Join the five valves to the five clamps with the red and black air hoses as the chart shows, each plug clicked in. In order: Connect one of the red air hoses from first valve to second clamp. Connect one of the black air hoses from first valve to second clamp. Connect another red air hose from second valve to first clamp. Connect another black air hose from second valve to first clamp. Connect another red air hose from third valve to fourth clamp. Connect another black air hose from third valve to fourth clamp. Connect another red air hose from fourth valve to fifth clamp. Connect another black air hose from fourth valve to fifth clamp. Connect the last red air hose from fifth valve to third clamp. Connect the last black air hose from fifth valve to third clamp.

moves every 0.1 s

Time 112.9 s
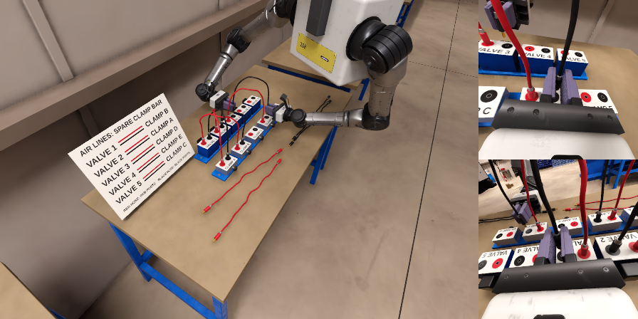C546 R502690525583510445445500416013e508637600 L544696535422511562562500578013e649662473

L500504500
R500501500 L500502500
hold
hold
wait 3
R500506500 L500506499501500500500
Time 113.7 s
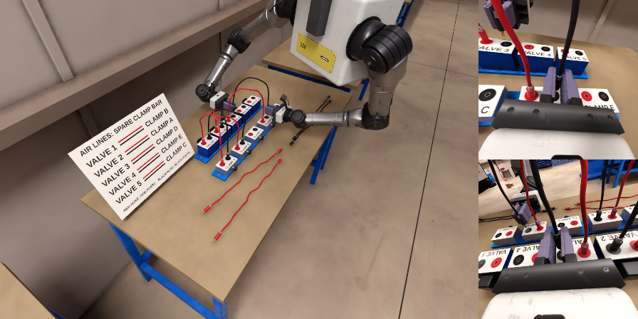C546 R502690525583510445445500416013e508638599 L544697535422511562562500578013e648662473

R500512501499500499500 L500510499501500501500
R500511500 L500509499501500501500
R500506500 L500505500
R500503500 L500503500
R500503500 L500502500
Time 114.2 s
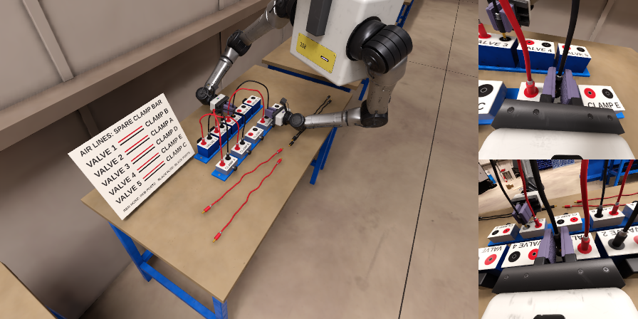C546 R502694525583509445445500416013e509640597 L544701534422509562562500578013e648661476

R501503500 L500502500
R500502500 L500503500
R500503501 L500504500
R500504501 L500505500
R500504500501500500500 L500504499
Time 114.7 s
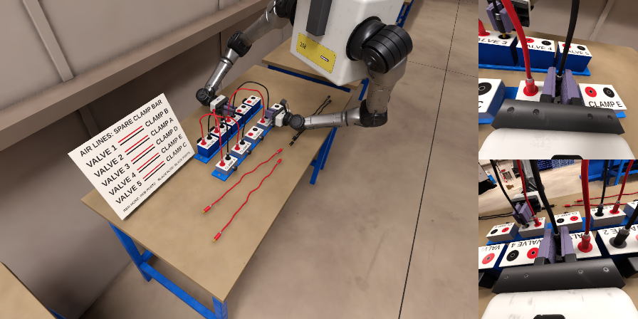C546 R502696525583508445445499416013e509641596 L544702534422509562562500578013e647661477

hold
hold
R500504501 L500505499
R501507501501500501500 L500508499499500499500
R501508501 L501509499
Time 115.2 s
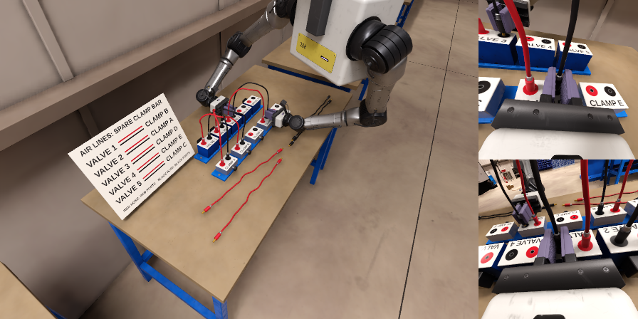C546 R502697525583509445445500416013e509642596 L544703534422509562562500578013e647661477

R501509501 L501509498498499499500e498502496
R501510501502500501500 L501511498e497504494
R501509501 L501512498e497505494
R501507501 L501508498498500498500e498503496
Le499502498
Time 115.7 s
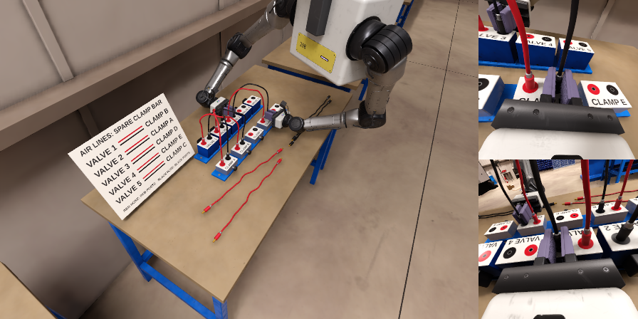C546 R502698525584508446445500416013e509643594 L544705534422509562562500579013e646662476

hold
hold
R501503501501500501500 L501504499499500499500
R500501500 L500500500500500500500
R500500500
